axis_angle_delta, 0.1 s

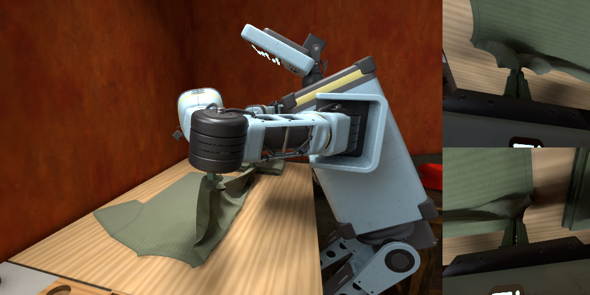R 348 -220 96, -14 0 -99, 0 -100 0, 4. L 387 234 180, -14 0 -99, 0 -100 0, 4. Base. Camera 145 919 427, 29 -93 -21, -95 -30 1

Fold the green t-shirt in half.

right position: 0.0 0.0 -0.1; rotation: -0.20 0.98 0.04 0.4; gripper: 0.3
left position: 0.1 0.0 -0.1; rotation: -0.13 0.99 0.01 0.3; gripper: 0.2
